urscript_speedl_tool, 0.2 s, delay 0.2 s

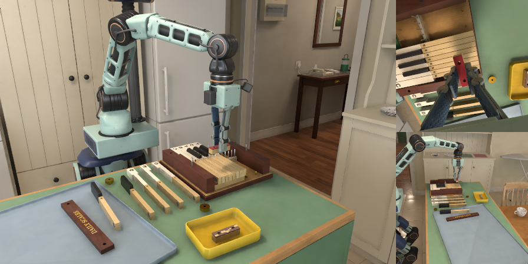R 63 328 846, -1 100 1, 57 2 -82, 17. Base. Camera 472, 0 32 95, 100 0 0

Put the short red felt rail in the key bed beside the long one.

speedl(in_tool([0.184, 0.056, 0.095, 0.00, 0.00, 0.00]), a=5)
rq_move(255)
set_base([0.000, 0.000, 0.00])
